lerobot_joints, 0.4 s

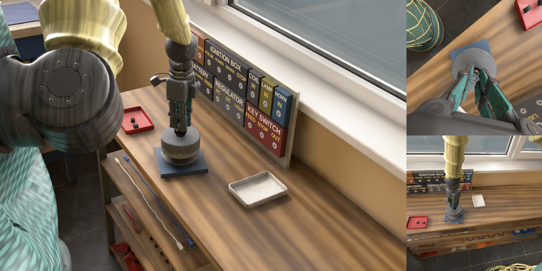R joints 127 0 -16 113 44 -20 60, 651 -357 147, 1 1 -100, 92 -38 0, 15. Torso joints 769. Base. Camera -564 -397 898, 84 -2 -55, -1 -100 2
{"j1.pos": 126.8, "j2.pos": -0.2, "j3.pos": -16.4, "j4.pos": 112.7, "j5.pos": 44.2, "j6.pos": -20.1, "j7.pos": 60.4, "grip.pos": 13, "t1.pos": 769.4, "forward.pos": 0.0, "left.pos": 0.0, "turn_left.pos": 0.0}

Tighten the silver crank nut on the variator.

{"j1.pos": 123.8, "j2.pos": -8.6, "j3.pos": -23.2, "j4.pos": 112.7, "j5.pos": 62.2, "j6.pos": -27.7, "j7.pos": 97.1, "grip.pos": 0, "t1.pos": 769.5, "forward.pos": 0.0, "left.pos": 0.0, "turn_left.pos": 0.0}
